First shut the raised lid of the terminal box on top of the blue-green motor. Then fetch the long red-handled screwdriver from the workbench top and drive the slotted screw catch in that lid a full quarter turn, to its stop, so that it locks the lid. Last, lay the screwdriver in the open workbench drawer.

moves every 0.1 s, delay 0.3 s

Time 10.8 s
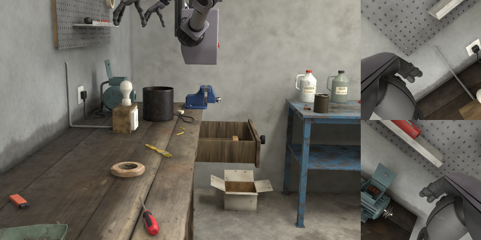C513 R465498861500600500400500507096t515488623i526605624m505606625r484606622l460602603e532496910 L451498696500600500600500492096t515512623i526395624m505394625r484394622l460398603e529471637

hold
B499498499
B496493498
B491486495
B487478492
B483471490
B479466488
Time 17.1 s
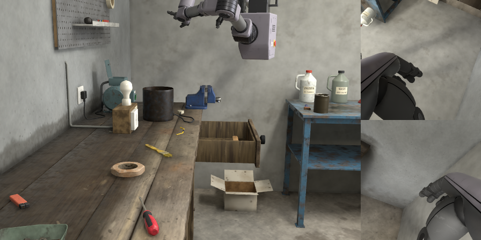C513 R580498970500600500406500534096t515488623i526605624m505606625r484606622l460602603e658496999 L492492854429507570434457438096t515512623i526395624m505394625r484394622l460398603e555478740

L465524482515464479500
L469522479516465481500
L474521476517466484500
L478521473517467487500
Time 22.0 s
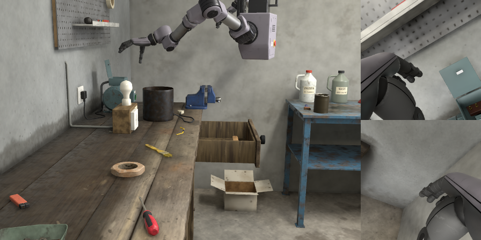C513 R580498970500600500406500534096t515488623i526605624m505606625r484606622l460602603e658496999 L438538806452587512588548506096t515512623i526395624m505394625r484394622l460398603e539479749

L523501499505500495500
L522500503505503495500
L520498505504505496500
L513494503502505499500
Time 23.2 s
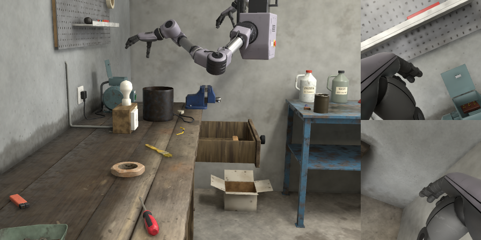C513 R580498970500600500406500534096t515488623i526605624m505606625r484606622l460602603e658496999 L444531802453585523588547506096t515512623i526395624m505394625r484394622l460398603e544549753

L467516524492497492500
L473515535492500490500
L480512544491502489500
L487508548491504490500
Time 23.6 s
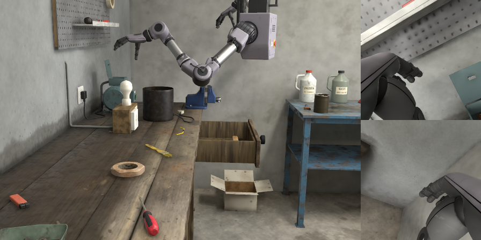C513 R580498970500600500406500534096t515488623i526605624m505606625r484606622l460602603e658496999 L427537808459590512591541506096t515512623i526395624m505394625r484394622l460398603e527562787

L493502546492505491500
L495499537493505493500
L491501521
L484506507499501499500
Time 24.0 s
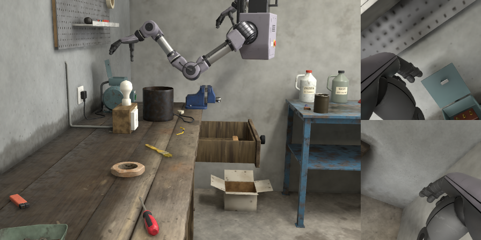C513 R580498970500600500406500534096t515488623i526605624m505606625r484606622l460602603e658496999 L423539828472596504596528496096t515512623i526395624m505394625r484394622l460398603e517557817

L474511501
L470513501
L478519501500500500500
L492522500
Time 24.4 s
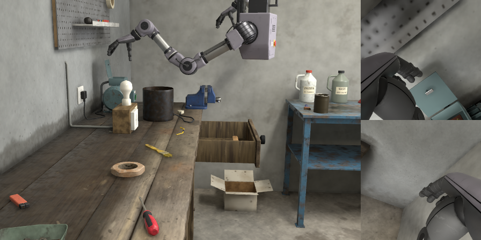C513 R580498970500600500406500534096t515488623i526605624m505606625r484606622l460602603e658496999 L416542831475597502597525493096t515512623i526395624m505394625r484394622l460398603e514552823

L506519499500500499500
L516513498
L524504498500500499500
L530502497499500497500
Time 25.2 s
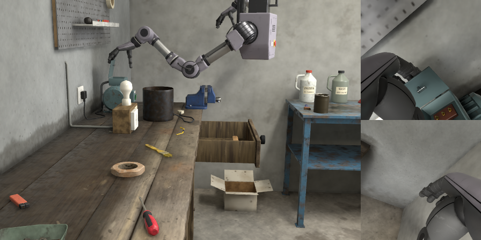C513 R580498970500600500406500534096t515488623i526605624m505606625r484606622l460602603e658496999 L425551831478598501597522493096t515512623i526394624m505393625r484394622l460398603e520560821

L525519498500500497500
L522522498500500497500
L517523498500500497500
L512521499500500497500
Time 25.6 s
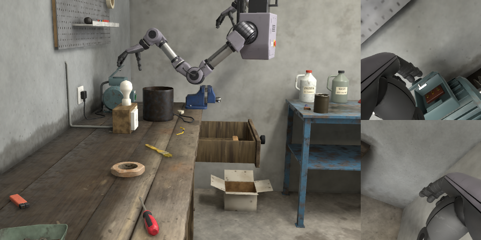C513 R580498970500600500406500534096t515488623i526605624m505606625r484606622l460602603e658496999 L435557830482598501598518493096t515512623i526394624m505393625r484394622l460398603e526568819

L508518500
L505515500500500498500
L503510500
hold
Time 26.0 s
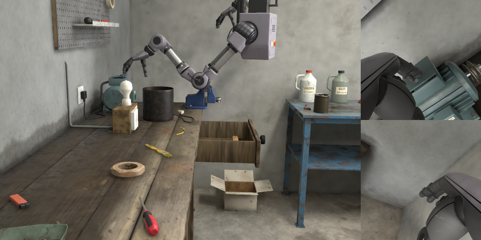C513 R580498970500600500406500534096t515488623i526605624m505606625r484606622l460602603e658496999 L442567830485599501599515493096t515512623i526394624m505393625r484394622l460398603e533574816

L499497499
L497490497500500498500
L492476493500500497500
L487466488500500497500
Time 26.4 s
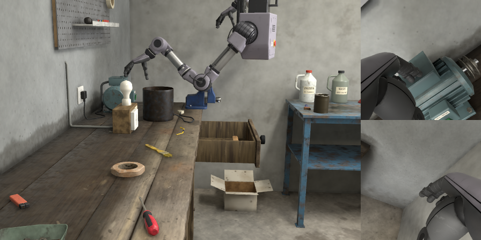C513 R580498970500600500406500534096t515488623i526605624m505606625r484606622l460602603e658496999 L442567829487599501599513493096t515512623i526394624m505393625r484394622l460398603e534575816

L480462483500500497500
L477465480499500497500
L480473483499500498500
L487482488500500499500
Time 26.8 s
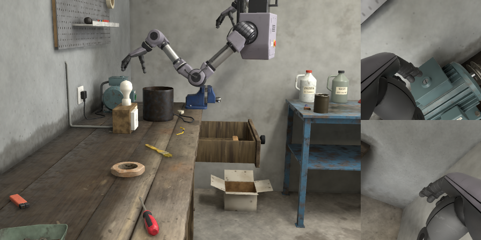C513 R580498970500600500406500534096t515488623i526605624m505606625r484606622l460602603e658496999 L437555825491600501599509493096t515512623i526394624m505394625r484394622l460398603e523565814

L494492494
hold
hold
hold
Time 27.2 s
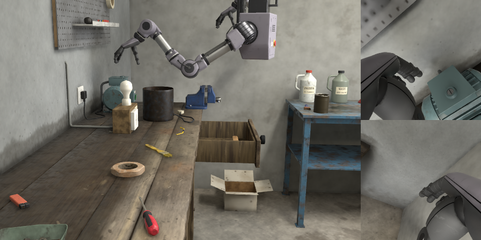C513 R580498970500600500406500534096t515488623i526605624m505606625r484606622l460602603e658496999 L431547819493600501599507493096t515512623i526394624m505394625r484394622l460398603e516556811

B500504502
B500513507
B500525514
B500538521
B499548526
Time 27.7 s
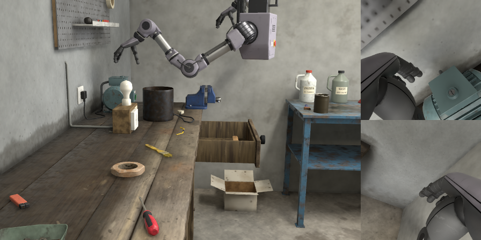C513 R580498969500600500406500534096t515488623i526605624m505606625r484606622l460602603e656496997 L431547818493600501600507493096t515512623i526394624m505394625r484394622l460398603e516556809

B499555531
B499560534
B498564536
B498565536
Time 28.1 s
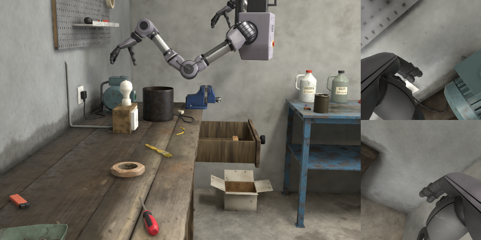C513 R567498950500600500404500527096t515488623i526605624m505606625r484606622l460602603e640496981 L428547789493600500600507500096t515512623i526394624m505394625r484394622l460398603e514556783

B498562535
B499557532
B499551529
B499541523
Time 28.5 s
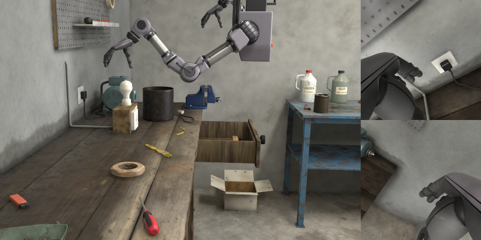C513 R550498917500600500401500517096t515488623i526605624m505606625r484606622l460602603e619496956 L429547742493600499599507511096t515512623i526394624m505394625r484394622l460398603e516556745

B500530517
B500519511
B500508505
B502507504
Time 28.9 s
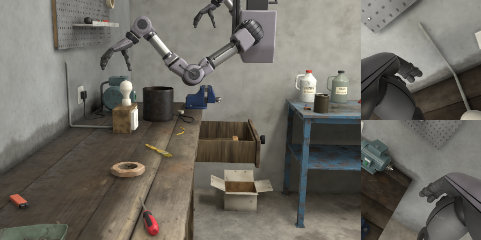C513 R539498890500600500400500508096t515488623i526605624m505606625r484606622l460602603e607496939 L434547705493600499598507519096t515512623i526394624m505394625r484394622l460398603e519556720

B505517509
B508530517
B511541524
B513550528
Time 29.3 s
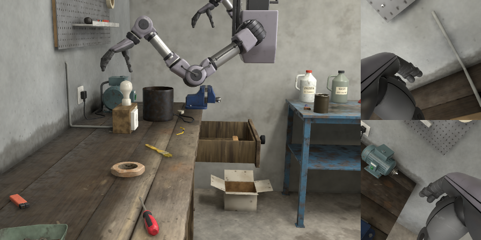C513 R537497887500600501400500507096t515488623i526605624m505606625r484606622l460602603e602496934 L435547700493600499598507521096t515512623i526394624m505394625r484394622l460398603e519556714

B514558532
B515561533
B516563535
B516562535
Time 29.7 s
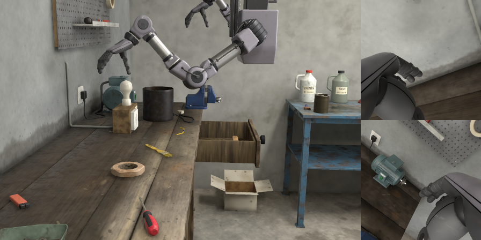C513 R524498863500600500400500499096t515488623i526605624m505606625r484606622l460602603e585496913 L436547669493600498596507528096t515512623i526394624m505394625r484394622l460398603e519556687

L500499500 B514558533
B513554531
B511546526
B509536520
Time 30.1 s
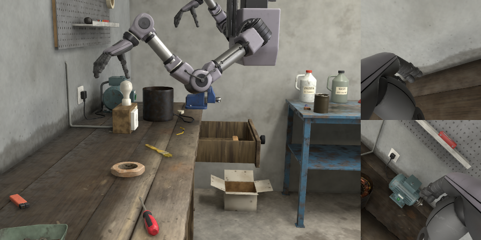C513 R509498828500600500401500489096t515488623i526605624m505606625r484606622l460602603e564496884 L442547626493600497592507538096t515512623i526394624m505394625r484394622l460398603e523556653

B507525514
B504513508
B503506504
B506509506
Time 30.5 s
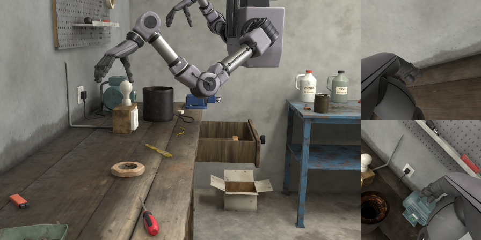C513 R501498801500600500402500481096t515488623i526605624m505606625r484606622l460602603e554496865 L450546594493600497589507545096t515512623i526394624m505394625r484394622l460398603e527556632

B512519512
B518531518
B523541524
B527549529
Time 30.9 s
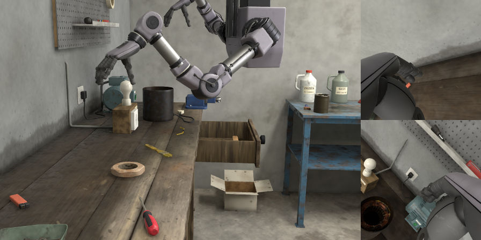C513 R498498795500600500402500479096t515488623i526605624m505606625r484606622l460602603e548496860 L451547588494600497588507547096t515512623i526394624m505394625r484394622l460398603e527556626

B530553532
B532556534
B532557534
B531556533
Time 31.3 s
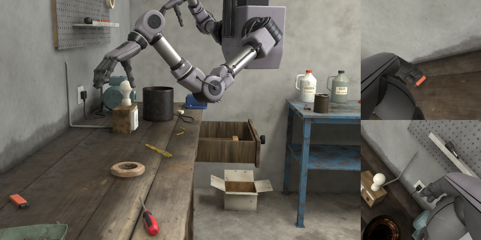C513 R487498770500600500404500472096t515488623i526605624m505606625r484606622l460602603e531496834 L455547560494600496585507553096t515512623i526394624m505394625r484394622l460398603e529556599

B529551531
B526545528
B521537522
B516527516
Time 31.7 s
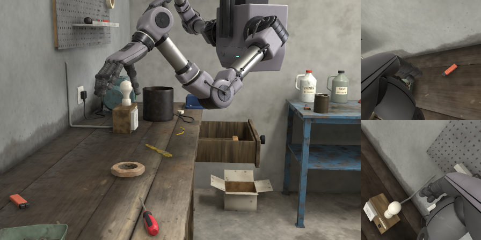C513 R475498733500600500407500463096t515488623i526605624m505606625r484606622l460602603e513496802 L464547520494600496579507561096t515512623i526394624m505394625r484394622l460398603e534556568

B510517511
hold
hold
hold
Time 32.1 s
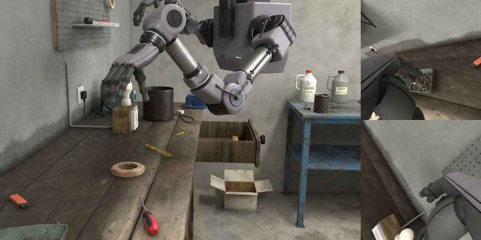C513 R470498709500600500410500457096t515488623i526605624m505606625r484606622l460602603e504496784 L472546497494600495575507566096t515512623i526394624m505394625r484394622l460398603e538556551

hold
hold
hold
hold
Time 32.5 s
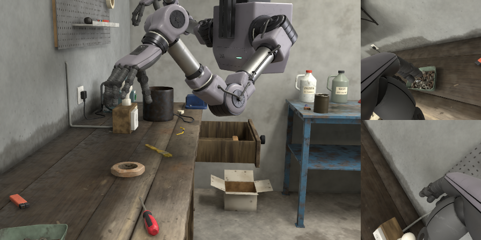C513 R470498709500600500410500457096t515488623i526605624m505606625r484606622l460602603e504496784 L473547496495600495575507566096t515512623i526394624m505394625r484394622l460398603e538556552

hold
L500505498500502499500t500499500i500502500m500502500r500502500l500501501
L499511496501505499500t500495501i499505501m500505500r500505500l501504502
L499521492502509498500t500492501i499508501m500509500r501508500l501506503
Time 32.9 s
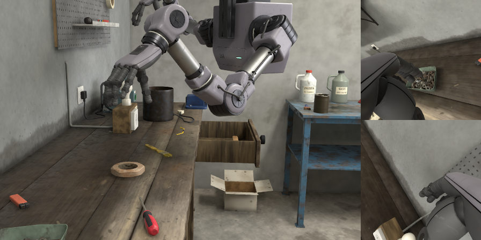C513 R470498708500600500410500457096t515488623i526605624m505606625r484606622l460602603e504496784 L473547496495600495575507566096t515512623i526394624m505394625r484394622l460398603e538556551

L500530489503512497500t500490501i499509501m500510500r501510500l502507503
L502537487504514498500t500489500i499510500m500511500r501511500l501506503
L504542486505516499500t500489500i499510500m500511500r501511500l501506502
L507543485506515500500t500489500i499511500m500511500r501511500l501506502
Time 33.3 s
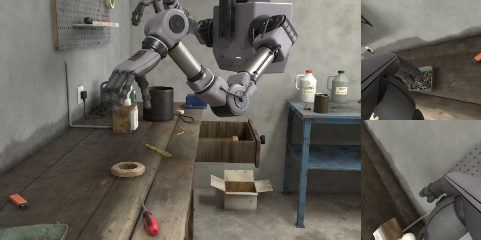C513 R470498708500600500410500456096t515488623i526605624m505606625r484606622l460602603e504496784 L472553493497600498581504558090t515506624i525401625m505400625r484400622l461403606e542557549

L509543485506514502500t500494500i500503500m500502500r501506500l502507502
L513544485506513504500t501481499i499509500m500505500r500505500l501507501
L516543485506511505500t500498500i500501500m500502500r500501500
L519539484506509507500t500497500i500502500m500502500r500502500
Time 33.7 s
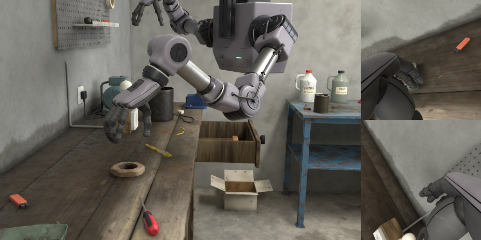C513 R470498708500600500410500456096t515488623i526605624m505606625r484606622l460602603e504496784 L474571488499600506592498539064t515493624i524414626m505414625r486414622l463410608e550557543

L519534484505506508500t499507500i500499500m500502500
L516524487504503506500
L510515492502502504500
L504506496t500501500
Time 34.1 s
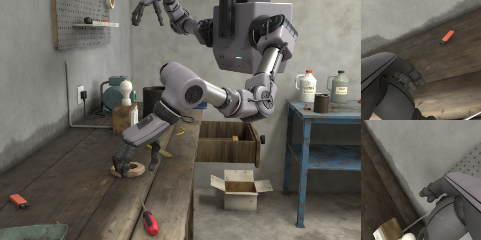C513 R470498708500600500410500456096t515488623i526605624m505606625r484606622l460602603e504496784 L482590481492598516597504523055t515487624i524417626m505416625r486417622l464417609e560557539

hold
hold
hold
L500506501i500501500
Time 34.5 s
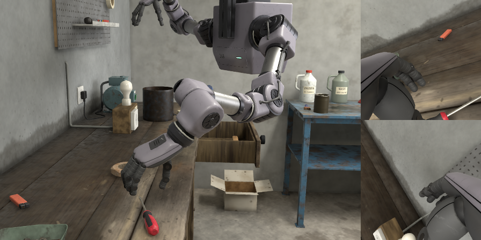C513 R470498708500600500410500457096t515488623i526605624m505606625r484606622l460602603e504496784 L485594478489598518597507522057t515489624i524417626m505417625r486417622l464417609e562556537

L500513501t500499500m500501500r500501500l500501500
L500523501t500496500
L500530500t500491500i500503500m500502500r500502500l500502500
L500530500t500499500i500500499m500501500
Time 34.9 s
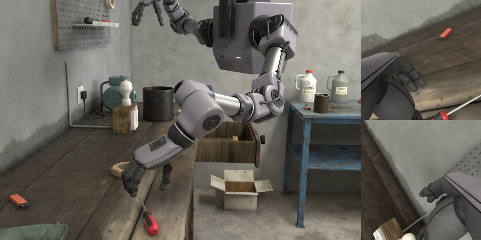C513 R470498708500600500410500457096t515488623i526605624m505606625r484606622l460602603e504496784 L485598479489598518597507522057t515489624i524418626m505418625r486417622l464417609e562557538

L500527500t500496500i500503500m500502500r500502500l500502500
L500520500500500500500t500502500i500501500
L500514500i500502500
L500509500m500501500r500501500l500501500
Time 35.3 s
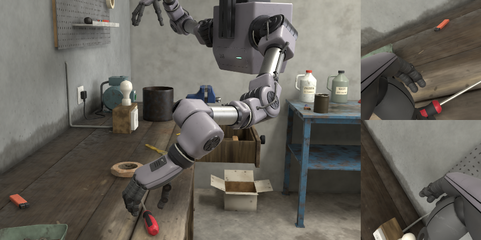C513 R470498708500600500410500457096t515488623i526605624m505606625r484606622l460602603e504496784 L485609479489598519597507522051t515485624i524419625m505419625r486419622l465419609e559557539

L500505500
L500502500
hold
Lt500499500i500501500m500502500r500502500l500502500
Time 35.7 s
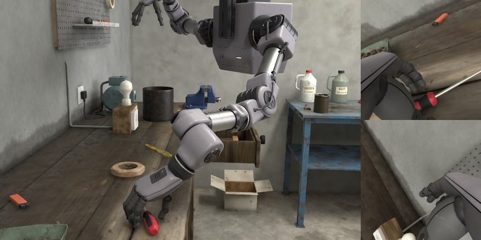C513 R470498708500600500410500457096t515488623i526605624m505606625r484606622l460602603e504496784 L485614479489598519597507522050t515485624i523421625m505420625r486420622l465420609e558557540

Lt500495500i500505500m500505500r500505500l501505500
Lm500505500l501505500
Li500505500m500505500r500505500l501505500
Lt500496500i500504500m500505500r500505500l501505500
Li500504500m500505500r500505500l501505500
Lt500496500i500504500m500505500r500505500l501505500
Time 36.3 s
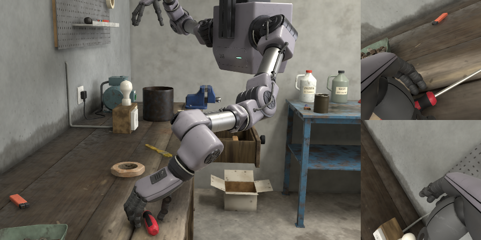C513 R470498708500600500410500456096t515488623i526605624m505606625r484606622l460602603e504496784 L485614479489598519597507522041t515481624i523425625m505425625r487425622l466425609e558557540

Lt500496500i500504500m500505500r500505500l501505500
Lt500496500i500504500m500505500r500505500l501505500
Lt500496500i500504500m500505500r500505500l501505500
Lt500496500i500504500m500505500r500505500l501505500
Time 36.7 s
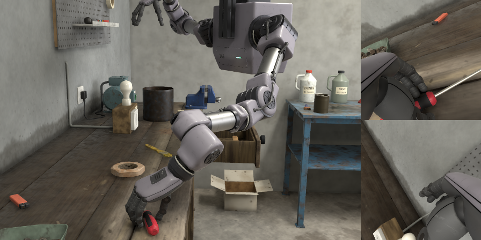C513 R470498708500600500410500456096t515488623i526605624m505606625r484606622l460602603e504496784 L485614479489598519597507522032t515478624i523430625m505431625r487431622l467431609e558557540

Lt500496500i500504500m500505500r500505500l501505500
Lt500496500i500504500m500505500r500506500l501505500
Lt500495500i500504500m500505500r501506500l501505500
Lt499500500i500504500m500506500r500501500l501505500
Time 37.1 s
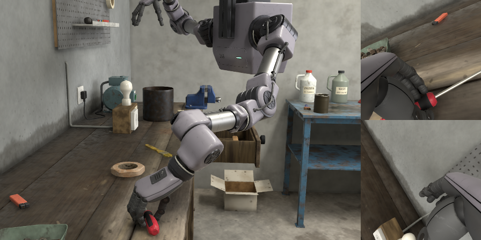C513 R470498708500600500410500456096t515488623i526605624m505606625r484606622l460602603e504496784 L485614479489598519597507522022t515473624i522435625m505437625r488436622l469437609e558557540

Lt500493498i500503499m500502499r500502499l501502500
Lt502477492i499509496m500504497r500504498
Lt504463485i499515494m500507496r500505498
Lt505461482i499518492m500510495r500505498
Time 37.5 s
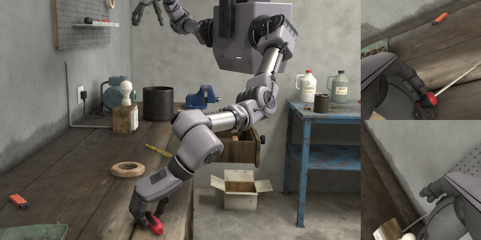C513 R470498708500600500410500457096t515488623i526605624m505606625r484606622l460602603e504496784 L485614479489598519597507522018t515473625i522438626m505442626r488440622l470443609e558557540

Lt504464483i498520492m500511495r500506498l500501500
Li498521492
Lm500512494
Ll500503499
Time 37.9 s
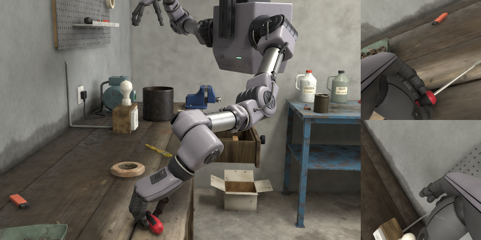C513 R470498708500600500410500456096t515488623i526605624m505606625r484606622l460602603e504496784 L485614479489598519597507522014t516468624i522438625m505441625r488441622l470443609e558557540

hold
L499496500
L499490500
L500479499t503465483i498522491l500501500
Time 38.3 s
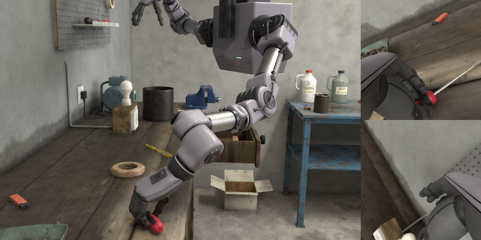C513 R470498708500600500410500457096t515488623i526605624m505606625r484606622l460602603e504496784 L485614479489598519597507522013t516468624i522437625m505441625r488441622l470444609e558557540

L501468499
L501460499499501499500
L500458498497502498500
L499462497492503495500
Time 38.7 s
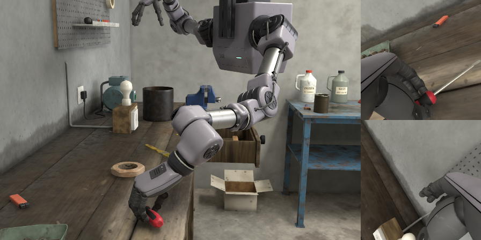C513 R470498708500600500410500457096t515488623i526605624m505606625r484606622l460602603e504496784 L485607479489598519597507522013t516468624i522438625m505441625r488441622l470444609e560558539

L500467496489504493500
L501470495487504492500
L502470493486503491500
L503469493485503490500
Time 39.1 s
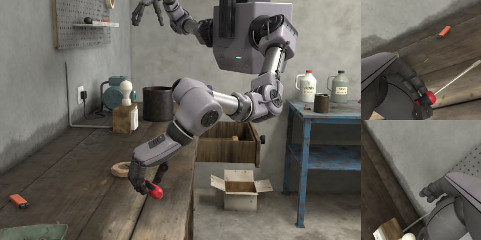C513 R470498708500600500410500456096t515488623i526605624m505606625r484606622l460602603e504496784 L485591477494599510598504518013t516468624i522438625m505441625r488441622l470444609e560556538

L504465494485502490500
L506463494485500491500
L509460494484499491500
L511458496485498491500
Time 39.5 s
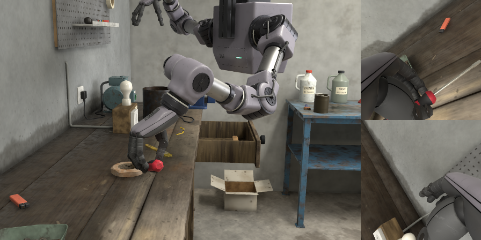C513 R470498708500600500410500457096t515488623i526605624m505606625r484606622l460602603e504496784 L487577474507599489599494514013t516468624i522438625m505441625r488441622l470444609e556554538

L512456498485496491500
L515453499485495491500
L517453502486493492500
L519454504488492493500
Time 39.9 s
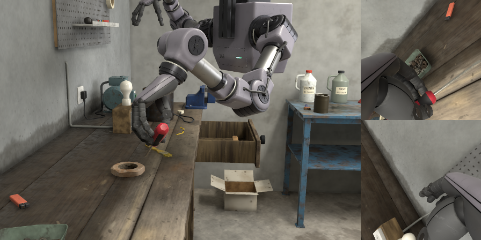C513 R470498708500600500410500457096t515488623i526605624m505606625r484606622l460602603e504496784 L492559471520592467597485519013t516468624i522438625m505441625r488441622l470444609e551552539

L520456507489491493500
L522458509489491494500t502465484
L521463510491491496500
L516473509494492497500
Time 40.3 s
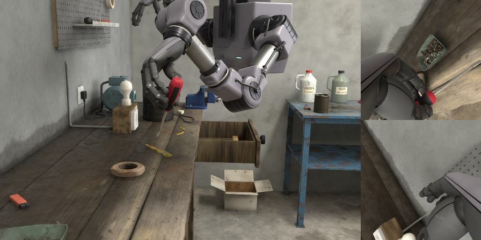C513 R470498708500600500410500457096t515488623i526605624m505606625r484606622l460602603e504496784 L500539471534581453593480532013t516468624i522438625m505441625r488441622l470444609e545548541

L510481506496494498500
L505492503
L502498501
L500500500500500499500
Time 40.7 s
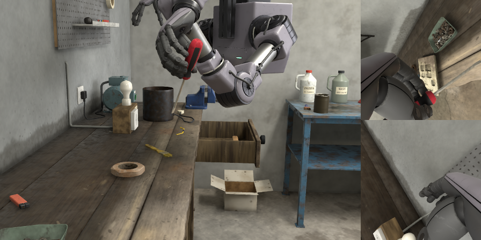C513 R470498708500600500410500457096t515488623i526605624m505606625r484606622l460602603e504496784 L508524475544574448587481546013t516468624i522438625m505441625r488441622l470444609e541546542

hold
hold
B499499500
B496495497
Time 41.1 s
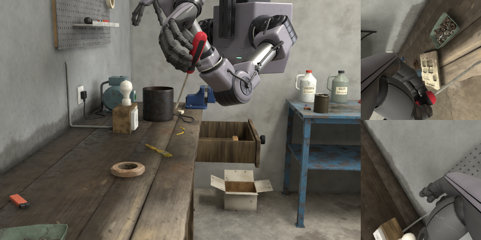C513 R470498708500600500410500457096t515488623i526605624m505606625r484606622l460602603e504496784 L509523476545573448586480547013t516468624i522438625m505441625r488441622l470444609e541546542

B491486491
B484476483
B477467477
B472459473
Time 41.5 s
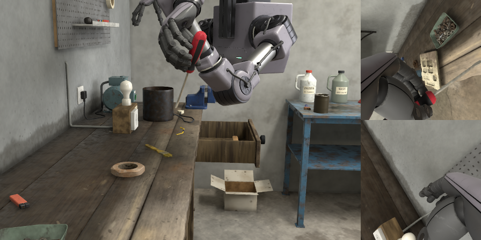C513 R470498710500600500410500457096t515488623i526605624m505606625r484606622l460602603e506496788 L508523477545572448586480546013t516468624i522438625m505441625r488441622l470444609e540546545

B467453469
B464450466
B463448464
B463447464
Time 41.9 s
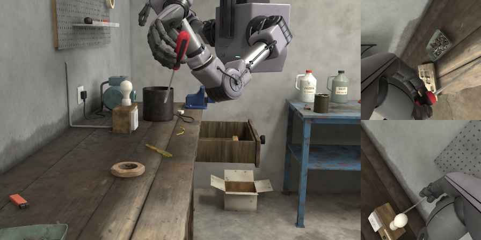C513 R477498736500600500407500464096t515488623i526605624m505606625r484606622l460602603e520496813 L498523501541573445589480540013t516468624i522438625m505441625r488441622l470444609e534546568

B464449466
B465452467
B469457470
B476465476
